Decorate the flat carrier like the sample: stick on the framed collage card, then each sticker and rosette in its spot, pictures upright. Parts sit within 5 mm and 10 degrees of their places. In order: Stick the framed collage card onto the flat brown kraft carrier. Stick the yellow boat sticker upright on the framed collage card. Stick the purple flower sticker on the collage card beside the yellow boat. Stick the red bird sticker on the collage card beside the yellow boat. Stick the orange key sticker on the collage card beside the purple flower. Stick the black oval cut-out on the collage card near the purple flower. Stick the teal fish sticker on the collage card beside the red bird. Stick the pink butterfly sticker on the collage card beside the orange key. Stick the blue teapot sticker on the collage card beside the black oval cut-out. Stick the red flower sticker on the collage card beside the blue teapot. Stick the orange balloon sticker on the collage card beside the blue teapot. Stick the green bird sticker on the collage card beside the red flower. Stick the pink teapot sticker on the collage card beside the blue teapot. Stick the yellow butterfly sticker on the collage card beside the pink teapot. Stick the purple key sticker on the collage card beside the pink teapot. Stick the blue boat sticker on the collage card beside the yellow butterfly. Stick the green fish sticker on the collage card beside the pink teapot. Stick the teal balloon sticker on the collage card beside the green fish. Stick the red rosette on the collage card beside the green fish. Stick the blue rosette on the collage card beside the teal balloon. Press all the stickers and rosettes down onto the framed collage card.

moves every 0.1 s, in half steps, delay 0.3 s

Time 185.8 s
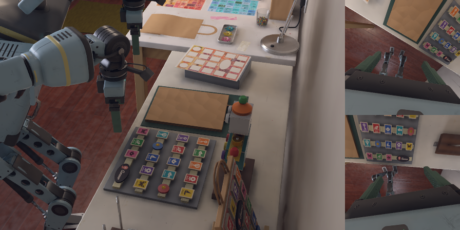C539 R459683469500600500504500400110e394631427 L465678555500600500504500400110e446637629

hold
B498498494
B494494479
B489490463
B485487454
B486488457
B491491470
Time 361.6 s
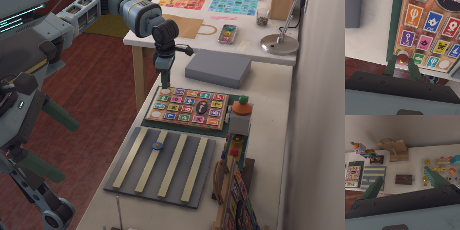C539 R451631379565576502497505400110e345624376 L488731574500600499478499403032e429667624

L501500498
hold
L501500498
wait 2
L500512500
L500524500
L500528500
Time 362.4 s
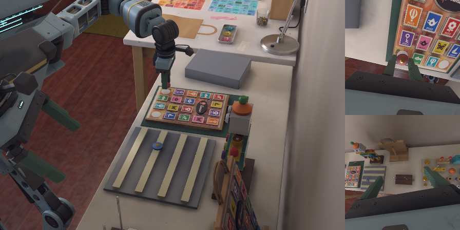C539 R451631379565576502497505400110e345624376 L488731574500600499478499403032e430667624

L499526502
L500518500
L500512500
hold
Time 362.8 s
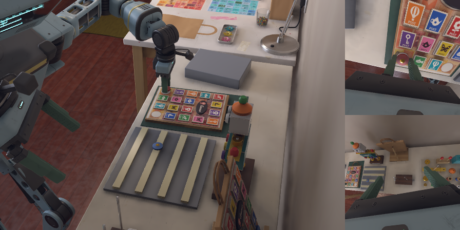C539 R451631379565576502497505400110e345624376 L488736574500600499478499403032e430668623

hold
L500500500502500501500
L500500500502500501510
L500500500500500500504
L500498500
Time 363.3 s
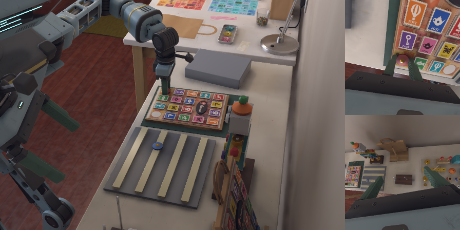C539 R451631379565576502497505400110e345624376 L488738574500600499478499403032e431668623

hold
hold
hold
hold
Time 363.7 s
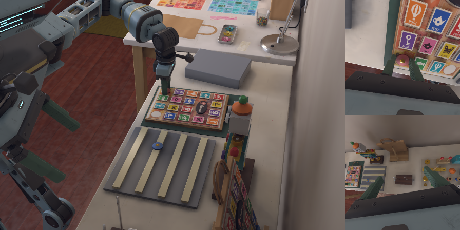C539 R451631379565576502497505400110e345624376 L488738574500600500478500403036e431668623

hold
L500490500
L500480500
L500466496
L499456487
L498462464
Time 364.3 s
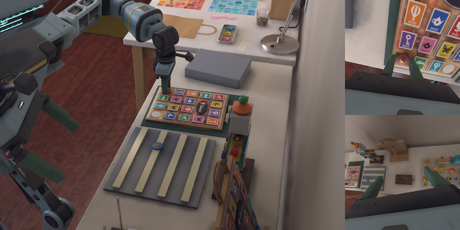C539 R451631379565576502497505400110e345624376 L489737574500600500478500403036e431668623

L495474439500500500503
L492488414500502500500
L491498401
L492502395
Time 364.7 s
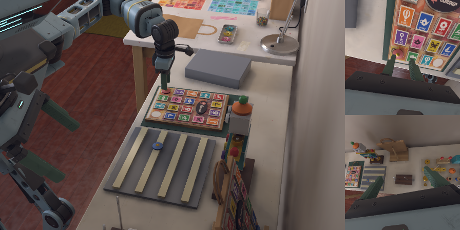C539 R451631379565576502497505400110e345624376 L488728568500600500478500403036e432668623

L492500395500502500500
L490500398
L490502398500502500504e564524434
L490502398e563516427
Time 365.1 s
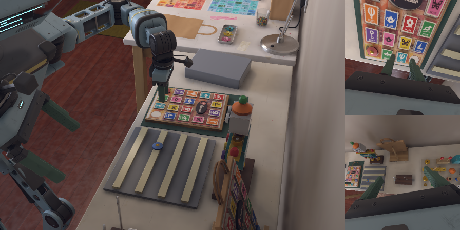C539 R451631379565576502497505400110e346624376 L486727547500600500477500403039e445673615

L489500396e559520421
L490500394498502499500
L491500397
L491504407
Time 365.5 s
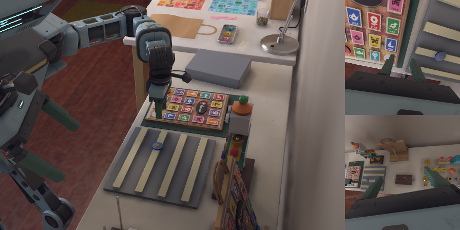C539 R451632379565576502497505400110e345624376 L484727524500600501475501403043e460679600

L493506419500502500503
L494508446
L495508470
L498504488
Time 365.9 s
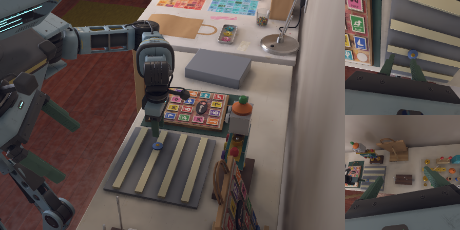C539 R451631379565576502497505400110e345624376 L483727503500600500474500403043e471684580

hold
hold
hold
hold
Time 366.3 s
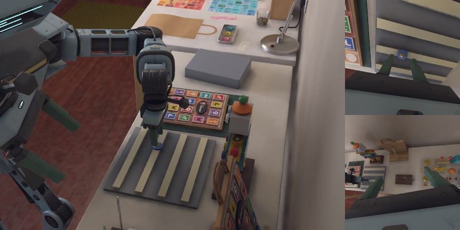C539 R451631379565576502497505400110e345624376 L482728497500600500474500403046e473686573

hold
L501500503
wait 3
L500514500
L501528498
L500532500
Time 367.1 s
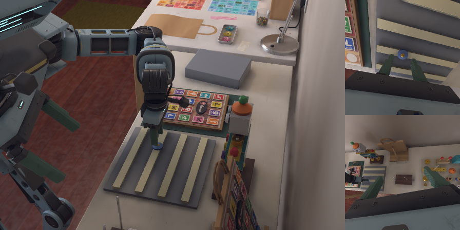C539 R451631379565576502497505400110e345624376 L482728497500600500474500403046e473685573

L500528500
L500522500
L500514500
L500506500
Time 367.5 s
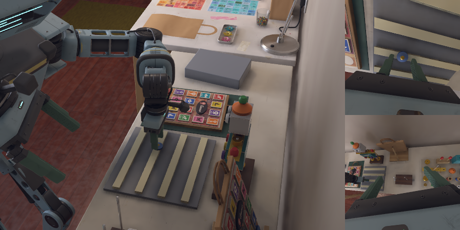C539 R451631379565576502497505400110e345624376 L482732497500600500474500403046e473687573

hold
L500500500500500500482
hold
hold
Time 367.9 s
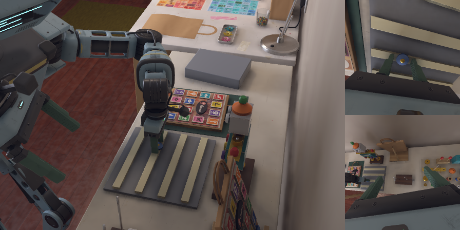C539 R451631379565576502497505400110e345624376 L482736497500600500474500403046e472689573

hold
hold
L500500500500500500494
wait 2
L500490500e502488501
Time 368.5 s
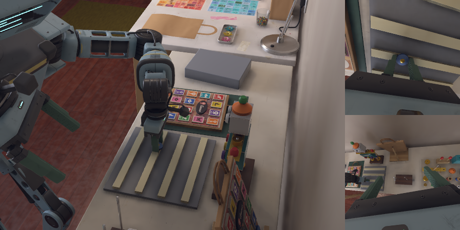C539 R451631379565576502497505400110e345624376 L482736497500600500474500403032e472689573

L499480502
L499470508
L499464519
L499468543500498500500
L499480569
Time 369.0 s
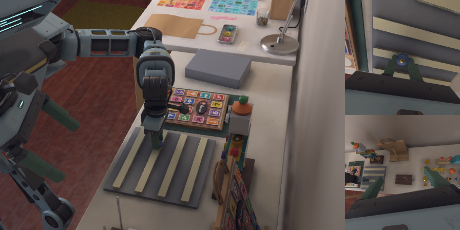C539 R451631379565576502497505400110e345624376 L482734497500600500474500403032e473687573

L497492590500498500500
L497498601500498500500
L496500602500496500500
L496500598
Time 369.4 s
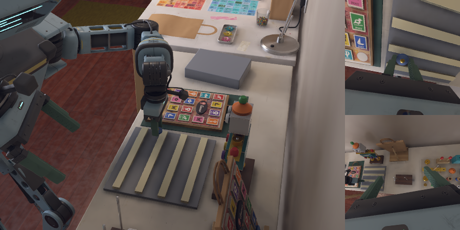C539 R451631379565576502497505400110e345624376 L482728508500600500475500403032e470684582

L497504585502498501500
L499510571502498501500
L499512543
L500512522
